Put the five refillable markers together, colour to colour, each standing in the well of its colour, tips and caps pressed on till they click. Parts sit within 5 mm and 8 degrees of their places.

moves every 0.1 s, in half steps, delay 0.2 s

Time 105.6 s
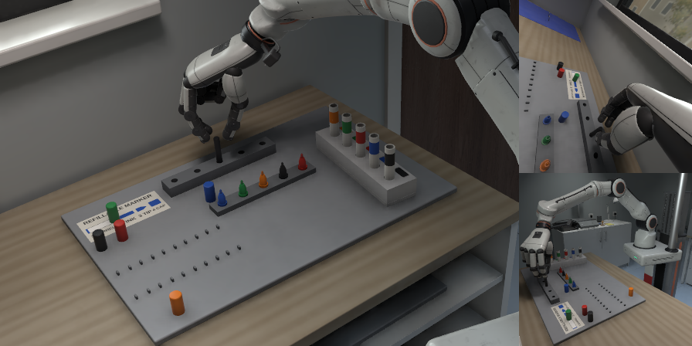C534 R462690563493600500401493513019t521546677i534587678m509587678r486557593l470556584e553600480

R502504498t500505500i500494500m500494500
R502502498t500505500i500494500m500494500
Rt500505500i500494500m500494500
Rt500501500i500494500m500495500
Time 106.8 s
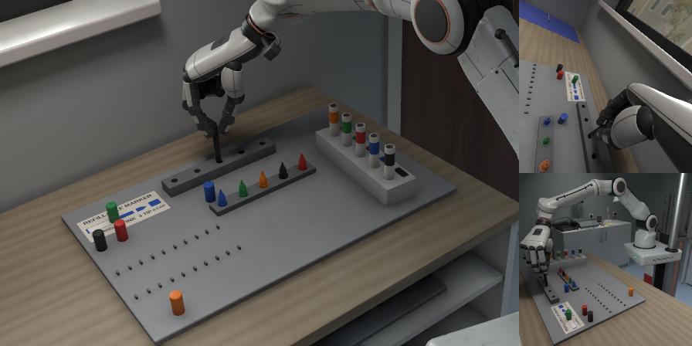C534 R464681563494600500401494512002t521554677i534578678m509578678r486558589l469556581e555597478

R580448467500492492500
R593466463498492492500
R595476463498494492500
R597480461498494490500
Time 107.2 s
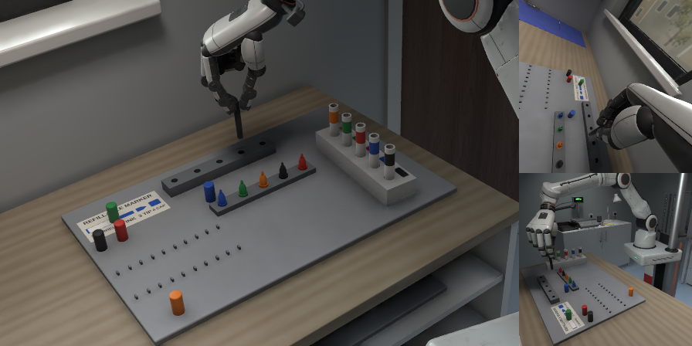C534 R479669556499600501400498508002t521554677i534578678m509578678r486558589l470557580e563586470

R597480461498492490500
R599482460496492490500
R595482461496492490500
R597482461498492488500
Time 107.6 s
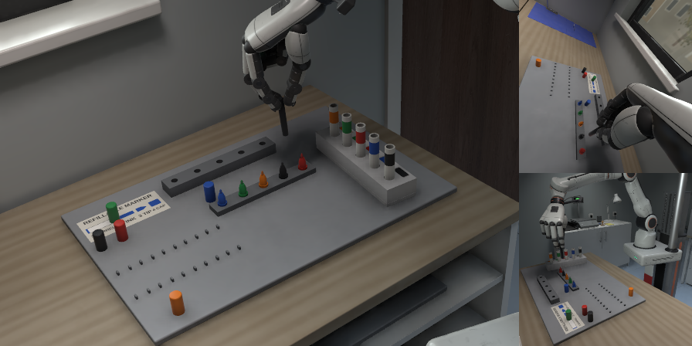C534 R502664547505600500400505502002t521554677i534578678m509578678r486558589l470557580e573577460

R597480461498494488500
R597482461498494490500
R595486461498492490500
R582496467498494492500
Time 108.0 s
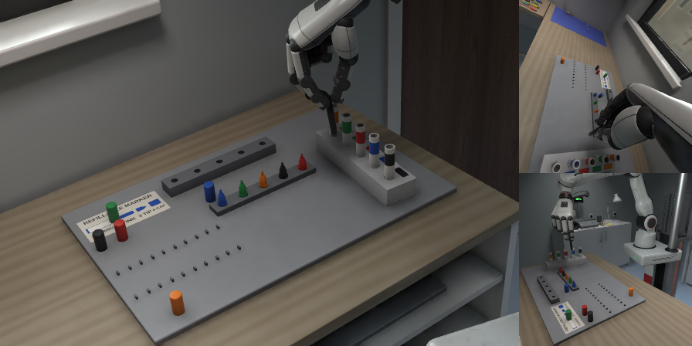C534 R520661540510600501401510498002t521554677i534578678m509578678r486558589l470557580e581572450

R560504475
R534506485496498496500
hold
hold
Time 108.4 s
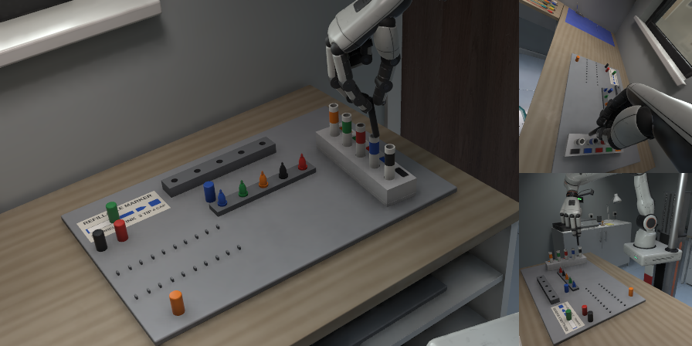C534 R533661534513599500401513495002t521554677i534578678m509578678r486558589l470557580e585569444

hold
R502498498500500498500
hold
R506502494502500498500
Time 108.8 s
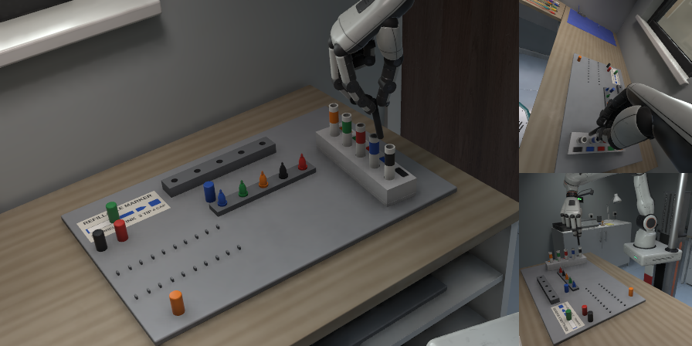C534 R533661534514599500401514495002t521554677i534578678m509578678r486558589l470557580e584569444

R516512490506500494500
R520516490508500494500
R514514494
R508510498
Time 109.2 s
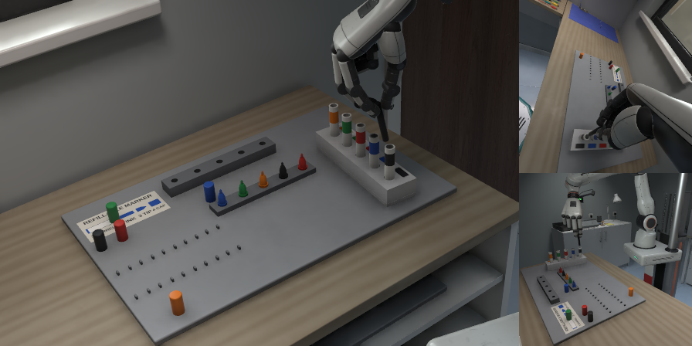C534 R536664533517598503402518495002t521554677i534578678m509578678r486558589l470557580e585569442

R504510498
R502506498
R498504498
R500502500500500502500
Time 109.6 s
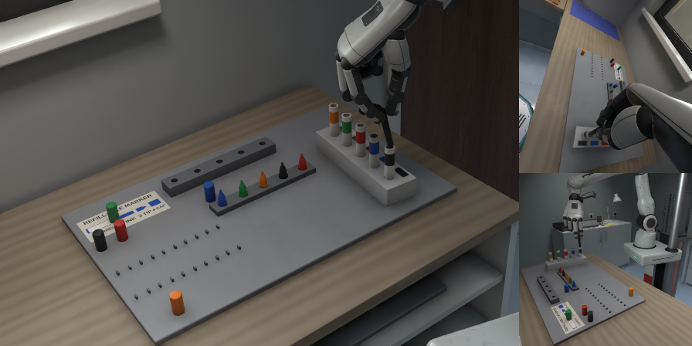C534 R537666533517598503402518495002t521554677i534578678m509578678r486558589l470557580e585569441

R506502500500500506500
R514504498500500514500
R522506498498500522500
R524508500498500524500
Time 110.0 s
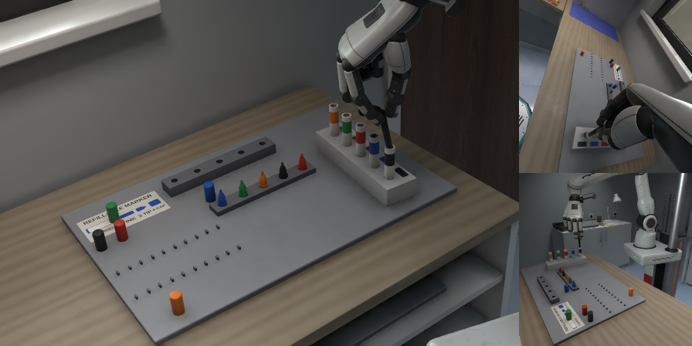C534 R537666533513599503401513495002t521554677i534578678m509578678r486558589l470557580e586569441

R522514502498500522500
R514526500498500516500
R508540500
R502546500
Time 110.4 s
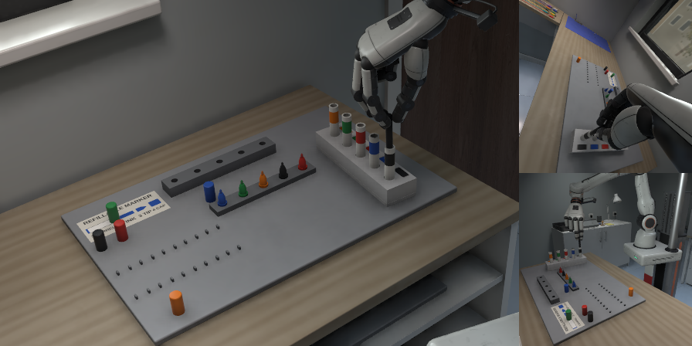C534 R540670533496600503400497495002t521554677i534578678m509578678r486558589l470557580e588569443

R502542498
R502528498
R502510498
hold
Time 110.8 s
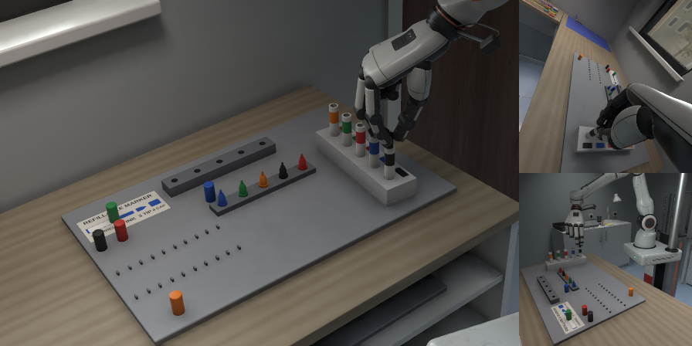C534 R540679533496600502400496495002t521554677i534578678m509578678r486558589l470557580e588570447

R500498498
hold
hold
hold
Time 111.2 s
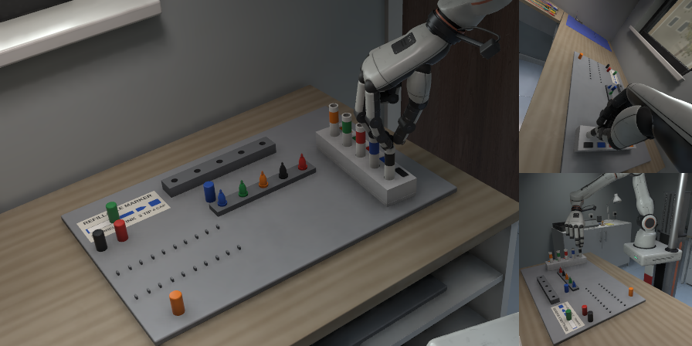C534 R540679533496600502400496495002t521554677i534578678m509578678r486558589l470557580e588570447

hold
R500500498
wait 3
Rt501501499i500499500
Rt500501500i500499500m500499500
Rt500499500i500501500m500501500
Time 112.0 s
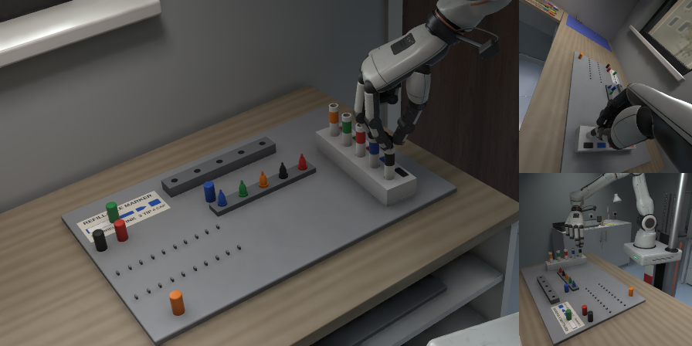C534 R540679533496600502400496495003t521554677i534578678m509578678r486558589l470557580e588570447

Rt500498500i500502500m500502500
R502496498t500497500i500503500m500503500
R500490498t500497500i500503500m500504500
R498470498t500493500i500508500m500509500r500500502l500499502
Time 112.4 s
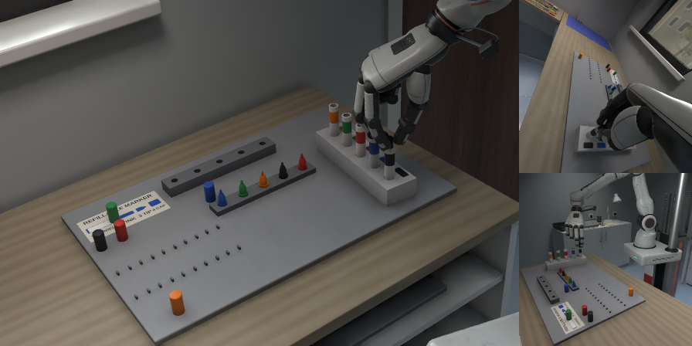C534 R540679533496600502400496495007t521552677i534580678m509579678r486558589l470557580e588570447

R490454500500502500500i500506500r500500503
R462468505500508500500r500500503l500500502
R430494511500516500500t500499500m500501500r500500503l501500502
R408514515498522502500t500499500i500502500m500501500r500499502
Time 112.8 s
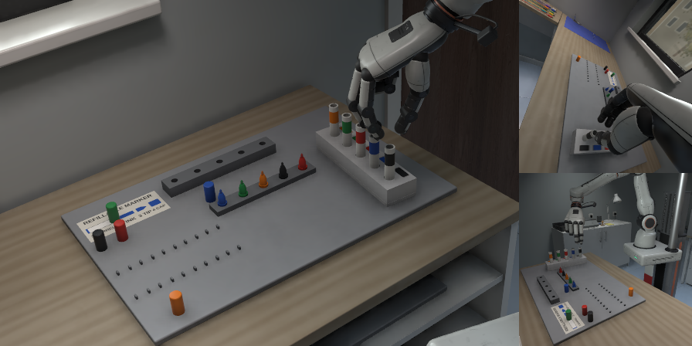C534 R534673534497600502400497500021t521545677i534587678m509588678r486558592l469556583e587569444

R400522518500524504500
R396526518500526504500l500500501
R394528518502528504500
R394528518502528504500
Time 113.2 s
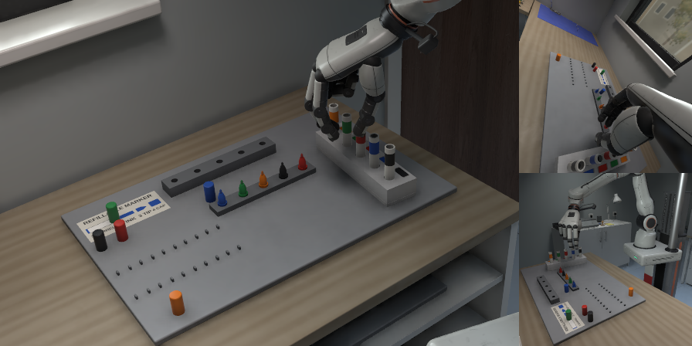C534 R513678538497600501402496518023t521544677i534589678m509589678r486557593l470556584e582571448

R398530516502528504500
R402536517502528506500
R408544515502528506500
R432552511504520504500
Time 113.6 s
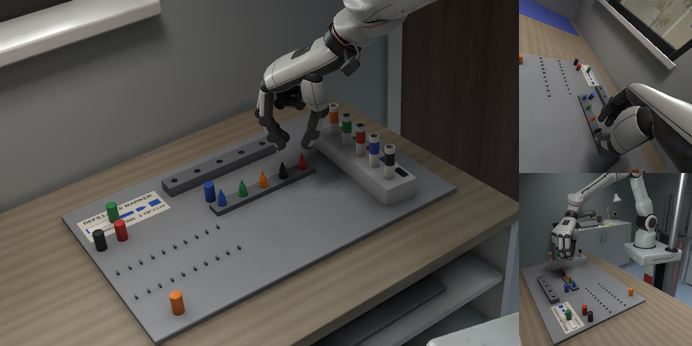C534 R493685542496600501407496536023t521544677i534589678m509589678r486557593l469556585e573574454

R458554505504512504500
R484532502502506504500
R498510500
hold
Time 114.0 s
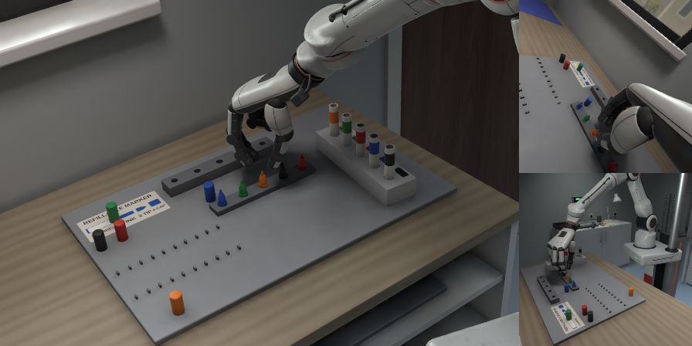C534 R483695544495600501411495546023t521544677i534589678m509589678r486557593l469556585e566578458

hold
R504512498502502502500
R506524498
R506530498
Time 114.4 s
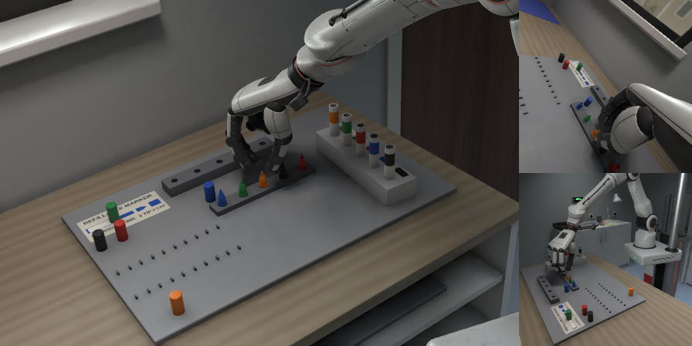C534 R483696544494600503412494546023t521544677i534589678m509589678r486557593l469556585e566578458

R504528500t500504500i500497500m500496500
R502520498t500506500i500495500m500494500
R502512498t500506500i500495500m500494500
R502504498t500505500i500495500m500494500
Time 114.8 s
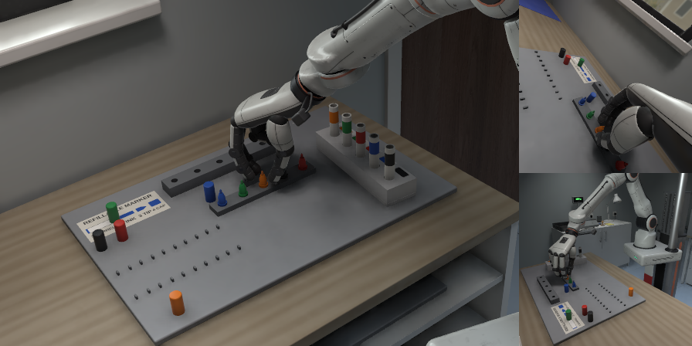C534 R483702544494600503412494546017t521548677i534586678m509585678r486557593l469556585e565580461

Rt500505500i500495500m500494500
Rt500505500i500495500m500494500
Rt500501500i500494500m500493500
Ri500496500m500499499
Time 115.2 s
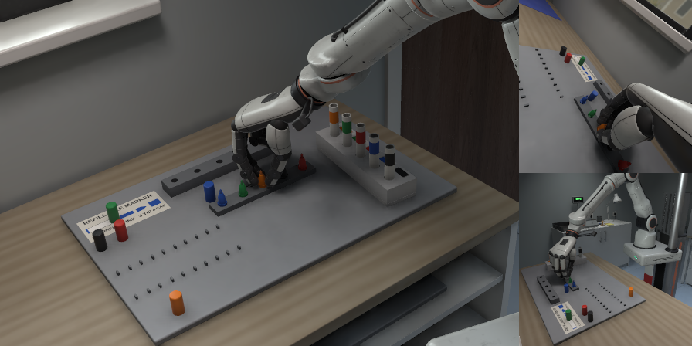C534 R483703544494600503412493546006t521553677i534580678m509579679r486557593l469556585e565580461

Rt500505498i499499499m500498498r500500499l501500499
R502494500r500501497l501500497
R504468500
R508438502502500502500r500501497l500500497
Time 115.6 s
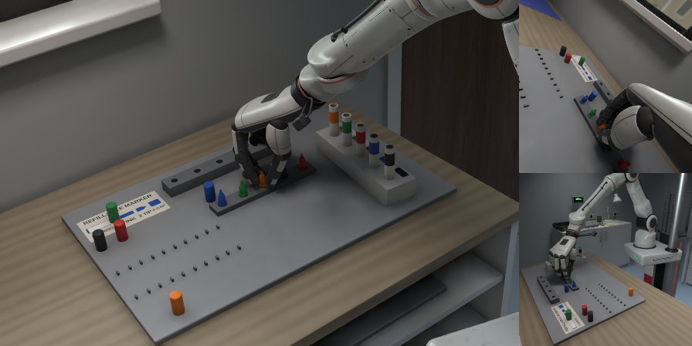C534 R483703544494600503412493546004t521553677i534579678m509578679r486557592l470556583e565580461

R522416514
R540414527
R559424545
R573440555
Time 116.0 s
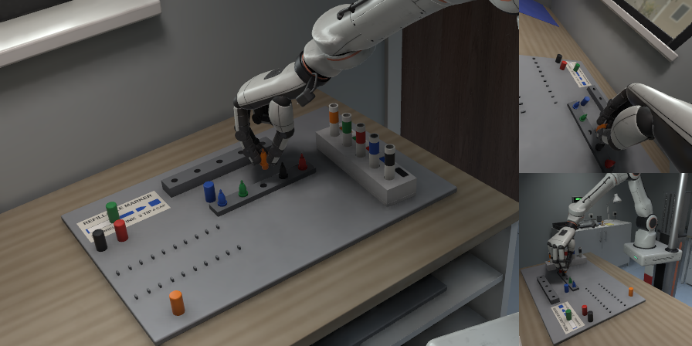C534 R489685548493600504412492546004t521553677i534579678m509578679r486558589l470556581e570576456

R579456561498500498500
R583462565
R583466563
R581468561
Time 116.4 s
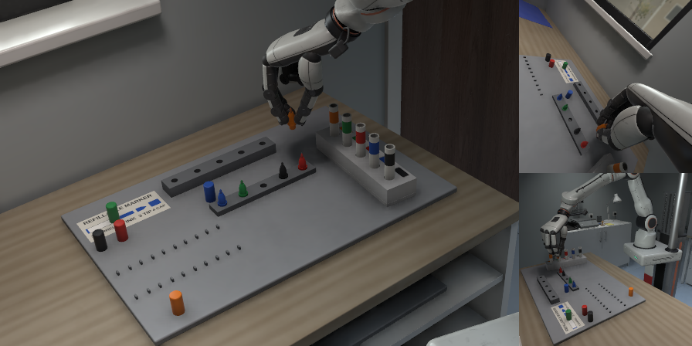C534 R506676562493600503412492546004t521553677i534579678m509578679r486558589l470556581e576576458

R569478553
R555492541
R530500522
R510498506
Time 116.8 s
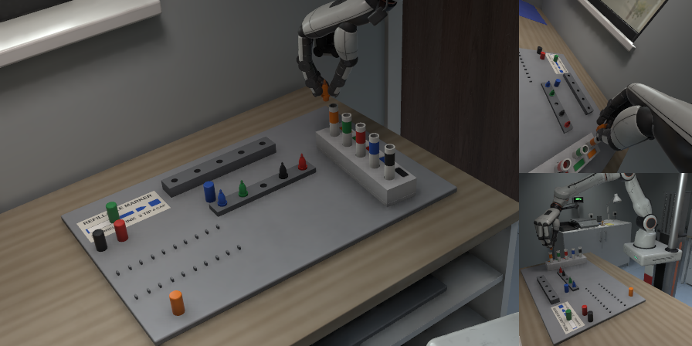C534 R518672571493600503412492546004t521553677i534579678m509578679r486558589l470556581e579578464

hold
hold
R500514498502500502500
R500526498502498506500
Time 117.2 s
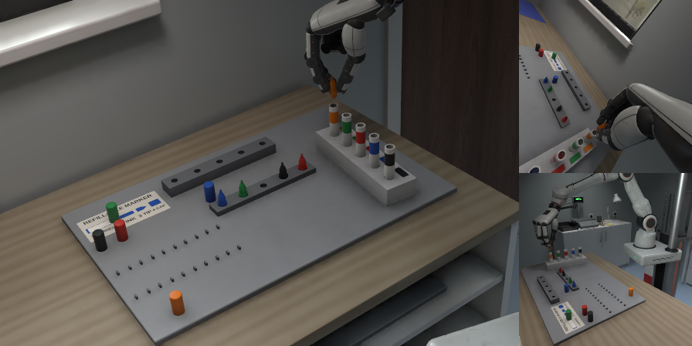C534 R519672572493600503412493546004t521553677i534579678m509578679r486558589l470556581e580578464

R502524498
R502512500502500502500
R502506498
R502506498
